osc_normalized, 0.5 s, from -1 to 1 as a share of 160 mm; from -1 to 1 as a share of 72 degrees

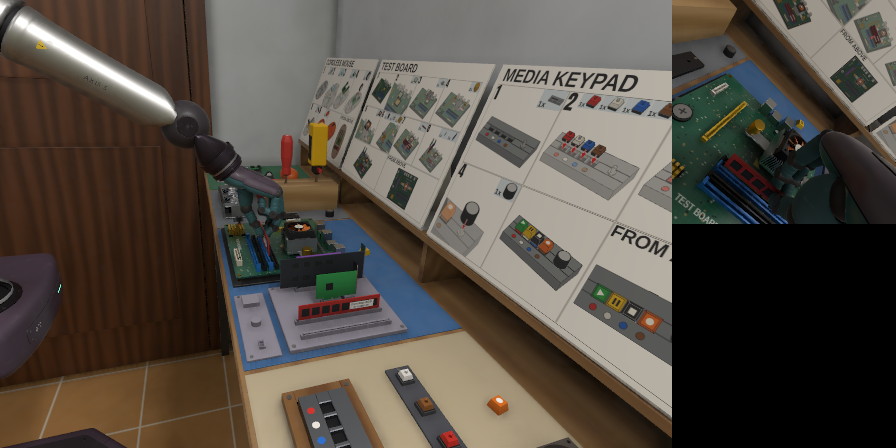R 529 24 63, 7 -9 -99, 99 8 6, 0, tips 16 40 124, 23 54 126, 8 52 125, -10 43 56, -22 42 51. Base. Camera 404 -673 372, 34 86 -38, 94 -34 6

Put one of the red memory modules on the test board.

[0.003, -0.002, -0.061, 0.000, 0.000, 0.001, 1.00, 0.000, 0.000, 0.000, 0.000, 0.000, 0.000, 0.000, 0.000, 0.000, 0.000, 0.000, 0.000, 0.000, 0.000, 0.000, 0.000, 0.000, 0.000]
